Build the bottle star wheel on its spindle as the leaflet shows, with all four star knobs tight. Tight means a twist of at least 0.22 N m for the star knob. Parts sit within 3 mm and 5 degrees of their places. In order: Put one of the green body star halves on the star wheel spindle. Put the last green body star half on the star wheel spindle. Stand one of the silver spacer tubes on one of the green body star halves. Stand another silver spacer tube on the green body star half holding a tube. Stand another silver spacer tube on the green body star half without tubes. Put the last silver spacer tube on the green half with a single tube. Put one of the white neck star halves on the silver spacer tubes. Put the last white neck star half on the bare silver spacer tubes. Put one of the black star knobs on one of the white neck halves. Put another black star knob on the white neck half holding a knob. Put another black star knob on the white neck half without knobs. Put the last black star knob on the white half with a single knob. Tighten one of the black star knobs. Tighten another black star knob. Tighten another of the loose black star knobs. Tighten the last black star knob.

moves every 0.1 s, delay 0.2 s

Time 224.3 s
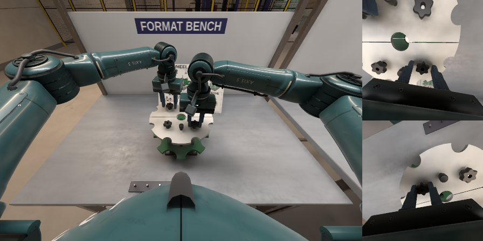C545 R506583331499600501402499519028e579536310 L480583360499600500402499521044e423528312 E500545

R501500500500558500500
R501500500500557500500
R501500500500557500500 L501500500
R502500500500557500500e502498500
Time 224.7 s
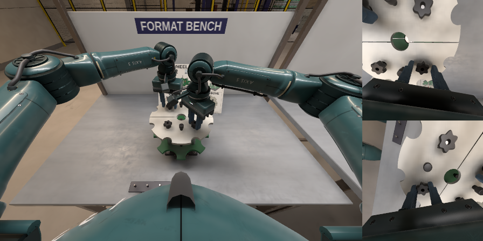C545 R506583331499600500447499585028e579536310 L481583360499600500402499521044e423528312 E500545

R502500500500558501500
R502500500497564503500
R502499499494566504500
R502499499495562502500
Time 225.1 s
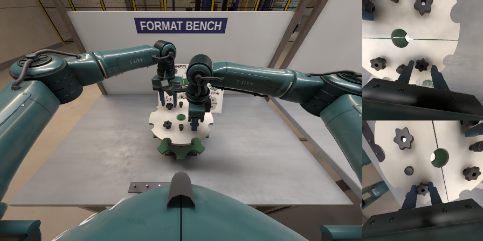C545 R506583331501600507518493598029e579535309 L480583360500600494402501520044e426528312 E500545

R502499498497558501500
R501499498498557501500
R501499498499556501500e501496500 Le500499500
R501499498499557501500
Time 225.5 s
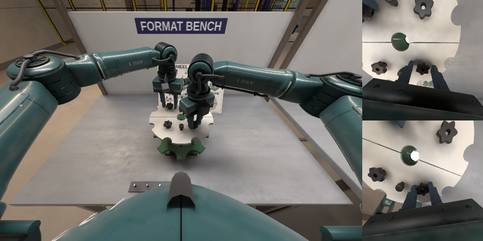C545 R506583331500600502588499547028e579536309 L481584359500600499402500521044e424528312 E500545

R501499498499557501500
R500499498499554501500
R500499498500549502500
R500499498500544502500
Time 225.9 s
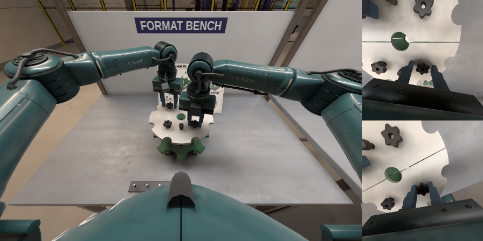C545 R507582331500600501595500468028e579534310 L481583360499600500402499521044e424527312 E500545

R500499498500538501500
R499499498500533501500
R499499498500529501500
R499499499500521501500
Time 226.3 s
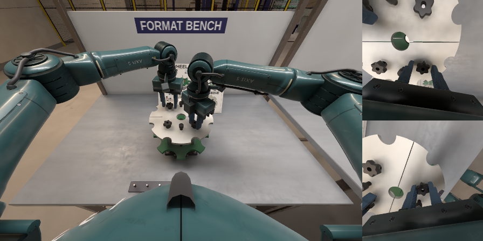C545 R507583331500600501558500418028e579534309 L481583360499600500402499521044e424527312 E500545

R499499499500511501500
hold
hold
R499499499500502501516
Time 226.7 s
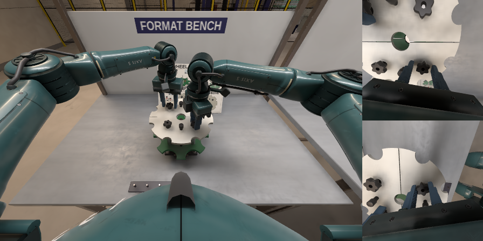C545 R507583331500600500532500405028e579534310 L481583360499600500402499521044e423527312 E500545

hold
hold
hold
hold
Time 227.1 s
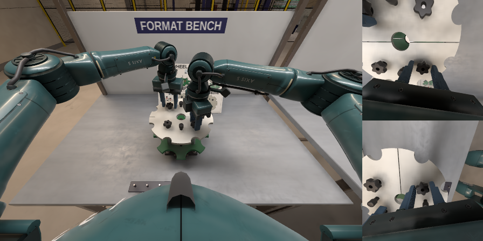C545 R507582331500600500531500405040e579534310 L481583360499600500402499521044e423527312 E500545

hold
R500488500 L500488500
R502476500500498500500 L498476500500499500500
R511468498501493500500 L489468498500493500500
